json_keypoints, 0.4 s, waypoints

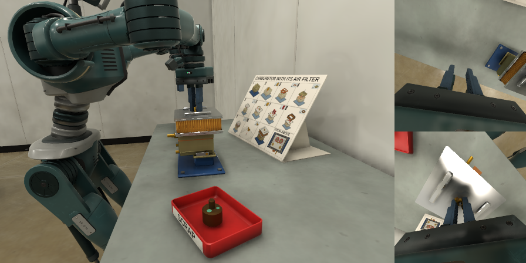R 389 -115 187, 0 0 -100, -78 62 0, 13. L 346 155 232, 0 0 -100, 19 -98 0, 28. Base. Camera 342 -826 295, 6 97 -25, 100 -8 -5
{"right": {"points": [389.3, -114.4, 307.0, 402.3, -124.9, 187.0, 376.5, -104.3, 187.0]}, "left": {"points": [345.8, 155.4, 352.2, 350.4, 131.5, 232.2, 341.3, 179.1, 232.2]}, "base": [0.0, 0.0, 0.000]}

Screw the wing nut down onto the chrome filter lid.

{"right": {"points": [389.1, -114.4, 308.3, 408.9, -130.1, 188.3, 369.6, -99.1, 188.3]}}
